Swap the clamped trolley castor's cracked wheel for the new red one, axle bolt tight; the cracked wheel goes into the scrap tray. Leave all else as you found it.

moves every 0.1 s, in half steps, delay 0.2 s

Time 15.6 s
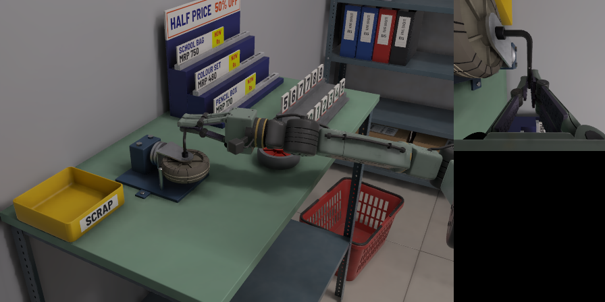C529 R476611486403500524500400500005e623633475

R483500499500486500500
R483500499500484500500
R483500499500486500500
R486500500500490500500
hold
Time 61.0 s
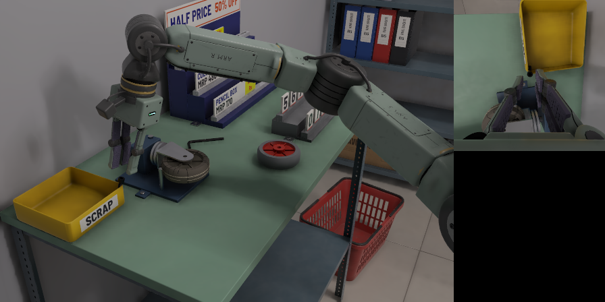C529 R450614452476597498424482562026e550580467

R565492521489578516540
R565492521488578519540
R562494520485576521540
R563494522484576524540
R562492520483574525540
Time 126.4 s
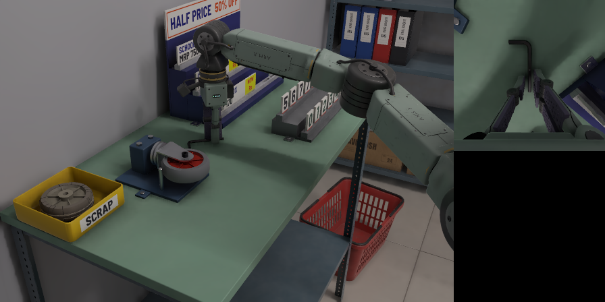C529 R489634520500600500479500598015e568587477

R500502500
hold
hold
hold
hold
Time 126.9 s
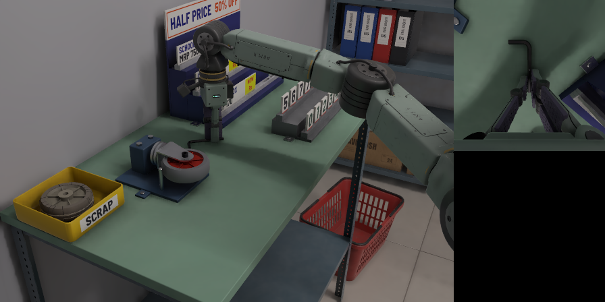C529 R489634520500600500479500598006e567587477

hold
R500490500
R499476498500502500500
R500452496497506507500
R499436491492516514500
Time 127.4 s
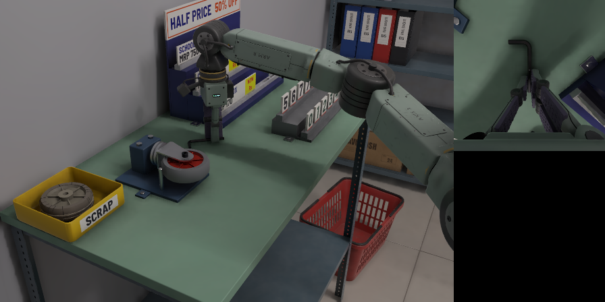C529 R489633520501600500479501598006e567587477

R498432485484532527500
R495434477475546536500
R497436472466558544500
R499434468458564550500
R498436466451564549500
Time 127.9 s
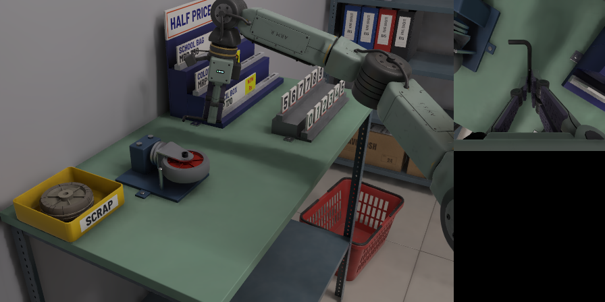C529 R488618516479597490504511599006e574583478

R496440467444560546500
R494450468436560542500
R498458471431560536500
R498466471424558528500
R498472471420554526500
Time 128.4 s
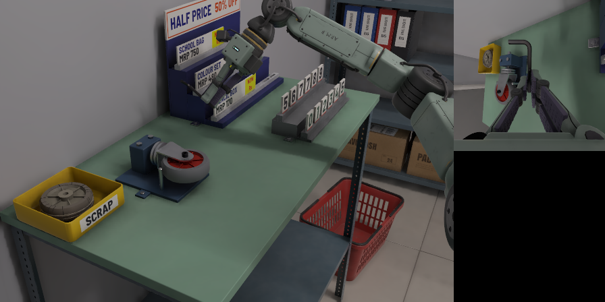C529 R487603507434571475540561568006e599593483

R497474472414548525500
R499474472409542524500
R499476472408536522500
R499482472406534518500
R499488475403534515500
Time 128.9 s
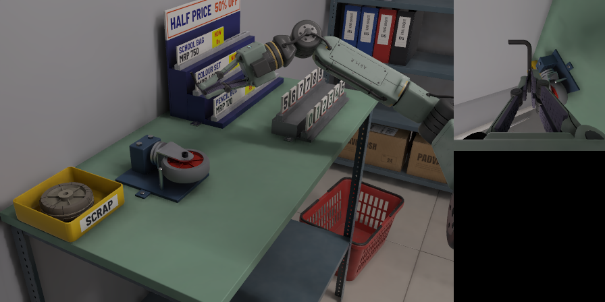C529 R487595500410532471537592489006e615610481

R500496477403534511500
R500502474400532510500
R500504474401528512500
R500504474396524515500
R501504476397520519500
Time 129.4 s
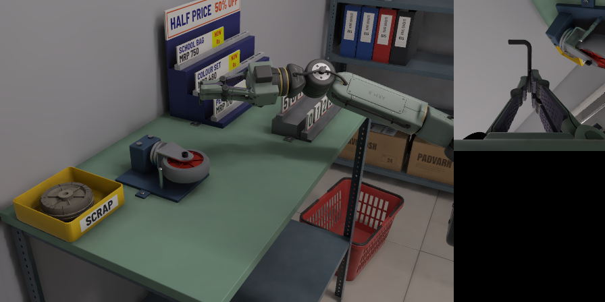C529 R487593493401500486512550414006e629619476

R502506477397520519500
R501510478398520518500
R500512477399520515500
R500514477398522514500e493474507
R500516477400524513500e480484513
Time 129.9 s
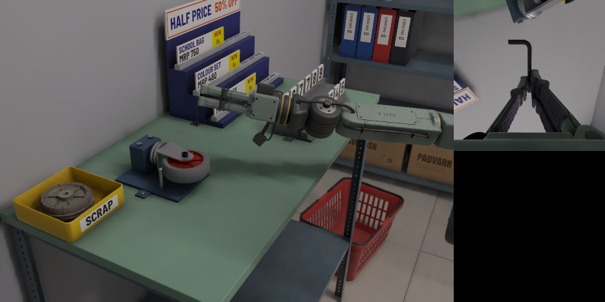C529 R487595487402484514493462408006e637614473

R501516476403526518500e463526516
R501516476406526523500e439602512
R501516478414526525500e417648502
R500514486435522521500e416634493
R501510490456516516500e428600486
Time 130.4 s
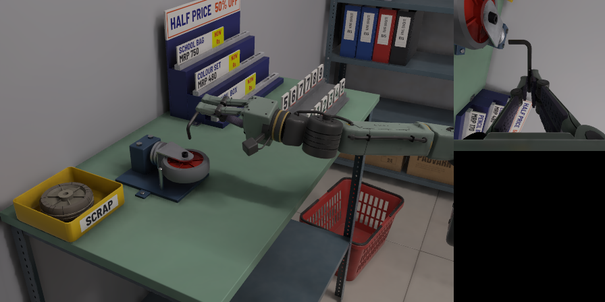C529 R487599481410495544492404472006e629620476

R501504497479510508500e459554490
hold
hold
hold
hold
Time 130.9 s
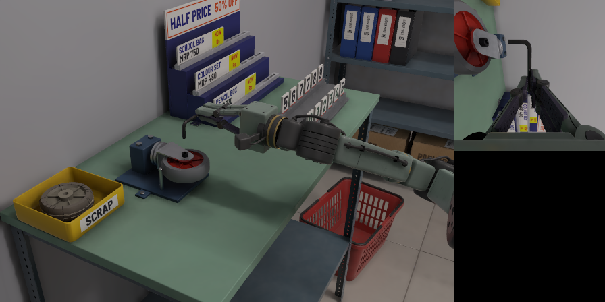C529 R488601479416500554500400500006e615641474

hold
R500508500
R500518500
R500530500500502500500
R500534500
R500528500500502500500e504522488
R500518500e504508495
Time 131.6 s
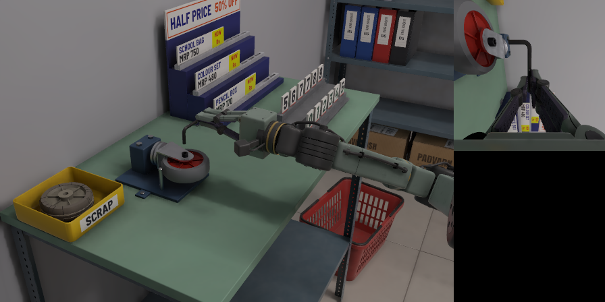C529 R488606479416500554500400500006e616644472

hold
hold
hold
R502502499
R503504501
R501506502
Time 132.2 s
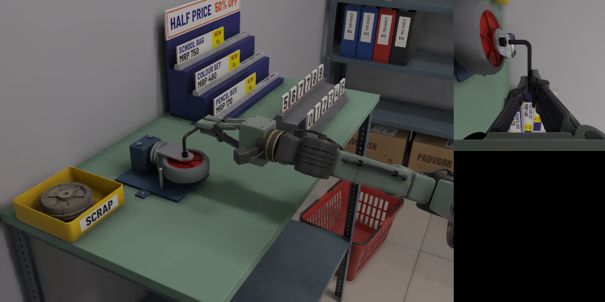C529 R488609479416500555500400500006e617647471

R500506500
R500506500
R500506500
hold
hold
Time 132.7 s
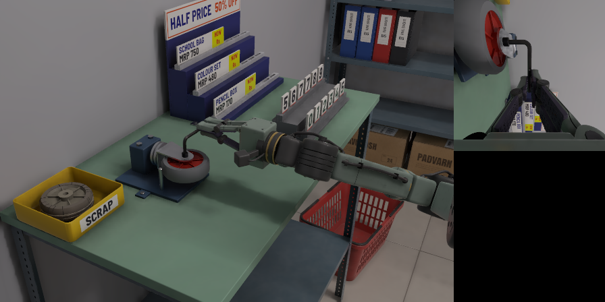C529 R488610479416500555500400500006e617649470

hold
R500502500
R500504500500500500510
R500504500500500500507
hold
hold
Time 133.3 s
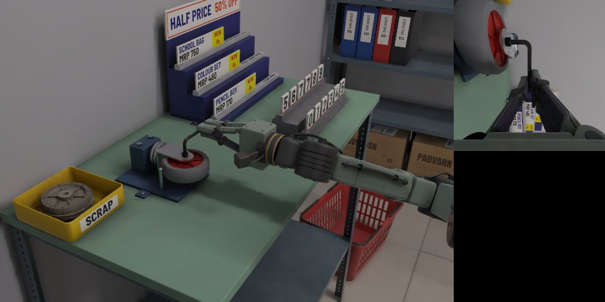C529 R488611479416500555500400500006e617649469

R499500503500498500500
R497500514500486500500
R496500524500474500500e559462501
R498498520500476500500e550462502
hold
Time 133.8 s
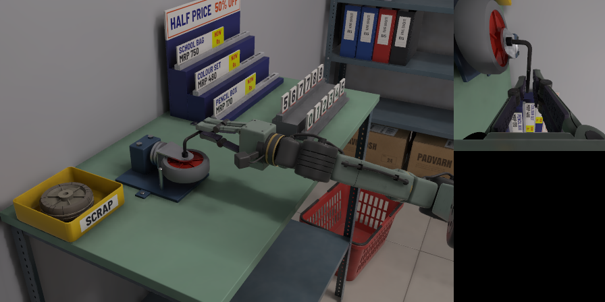C529 R487611480415500552500400500013e619649469

R500500500
R500500500500500500487
hold
hold
hold
